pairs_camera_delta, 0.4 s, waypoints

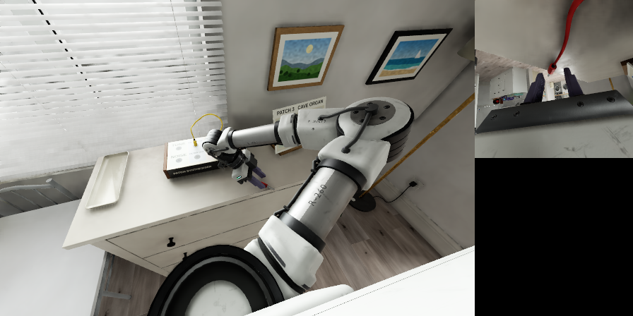R 88 82 580, 70 57 43, 16 -71 68, 39. Base. Head -15 47. Camera 507, 0 -69 -73

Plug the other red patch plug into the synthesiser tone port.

position x=+2 y=+10 z=+10 rotation rx=-0.2 ry=+1.4 rz=+1.4 | base forward=+0 left=+0 turn_left=+0.0 | head pan=+0.1 tilt=+0.0
